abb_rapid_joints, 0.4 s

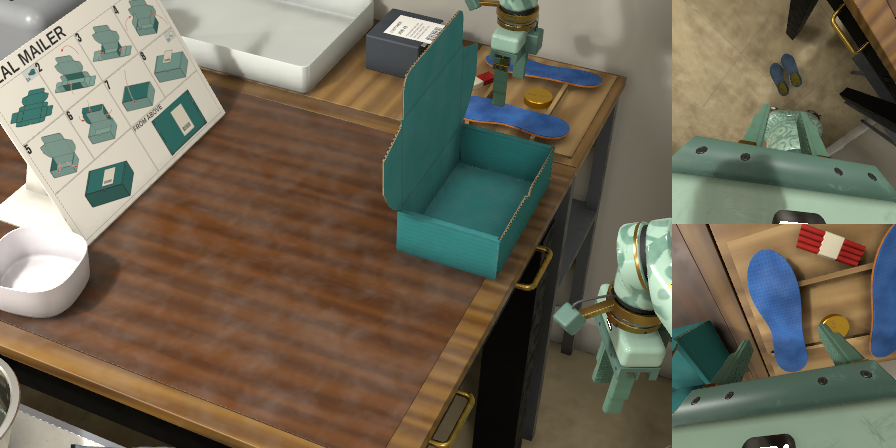R joints 93 104 -96 98 115 -86 56, 333 -610 83, 1 0 -100, -61 -80 0, 92. L joints 85 36 -78 121 113 -120 116, 446 119 116, 9 -1 -100, -12 -99 0, 38. Torso joints 212. Base. Camera 926 943 1101, -14 -76 -63, -98 19 -1
T_ROB_R: MoveAbsJ [92.9,103.9,-95.9,98.1,115.5,-86.5,56.5], vmax, fine, tool0;
T_ROB_R: g_MoveTo 91.8;
T_ROB_L: MoveAbsJ [85.4,35.9,-78.2,121.4,113.1,-119.6,116.0], vmax, fine, tool0;
T_ROB_L: g_MoveTo 38.3;
Set_torso [211.7];
Set_base [0.0,0.0,0.0];

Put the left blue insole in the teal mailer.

T_ROB_R: MoveAbsJ [90.4,101.5,-100.7,96.7,111.7,-77.2,54.1], vmax, fine, tool0;
Set_base [0.0,0.1,0.0];
